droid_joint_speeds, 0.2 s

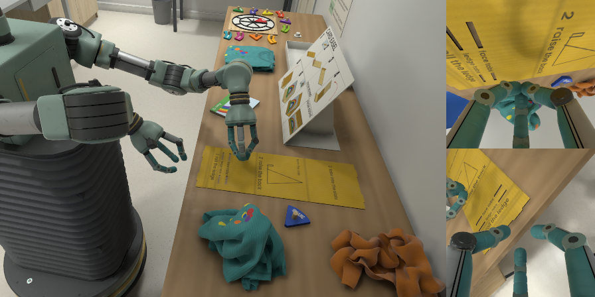R joints 109 8 -118 134 -164 104 92, 458 -16 53, 70 4 -72, -70 -16 -69, 32, tips 0 -24 147, 21 12 147, -21 12 147. L joints 63 17 -37 75 -143 104 38, 644 42 60, 22 -60 -77, 87 48 -13, 0, tips 0 9 146, 6 -3 147, -7 -3 147. Torso joints 219. Base. Camera 654 -645 693, -8 74 -67, 98 16 7

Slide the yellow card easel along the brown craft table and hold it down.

[-0.07, -0.44, -0.12, -0.07, 0.06, 0.08, 0.64, 0.77, 0.000, 0.000, 0.000, 0.000, 0.000, 0.000, 0.000, 0.000, 0.000, 0.08, -0.12, 0.00, -0.49, 0.06, -0.07, 0.33, 1.00, 0.000, 0.000, 0.000, 0.000, 0.000, 0.000, 0.000, 0.000, 0.000, 0.001, 0.000, 0.000, 0.00]
